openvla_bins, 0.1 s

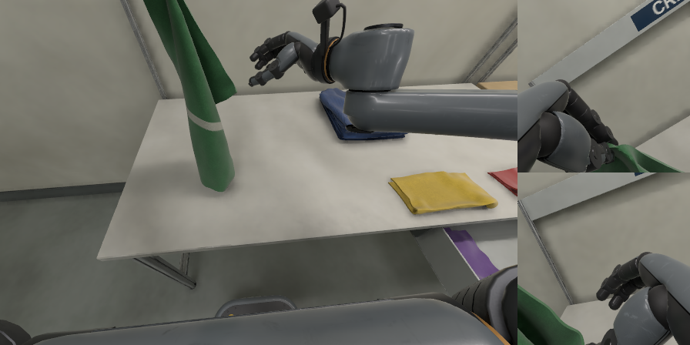R -3 -213 401, -84 20 50, 9 -86 50, 51, tips 17 13 123, 27 81 125, 6 81 124, -16 81 121. L -154 -302 270, 6 29 95, 11 95 -30, 0, tips 14 -42 123, 24 -50 125, 6 -52 125, -13 -47 121. Base. Head -5 52. Camera 1364, 0 -61 -79

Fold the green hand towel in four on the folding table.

124 131 126 132 130 131 137 128 128 128 128 128 128 128 128 128 128 128 128 128 128 128 128 128 128 1 128 128 128 128 128 128 128 128 128 128 128 128 128 128 128 128 128
